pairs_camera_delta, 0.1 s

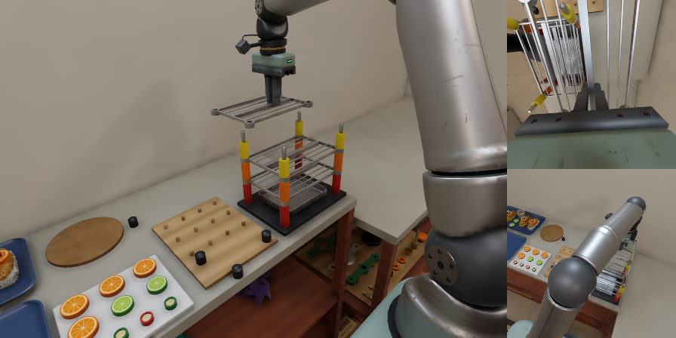R 53 -178 789, 5 88 48, -65 -34 69, 11. Base. Camera 471, -5 -88 -47

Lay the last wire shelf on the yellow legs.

position x=+36 y=+14 z=-34 rotation rx=-0.4 ry=+0.0 rz=+0.0 grip=-11 | base forward=+0 left=+0 turn_left=+0.0
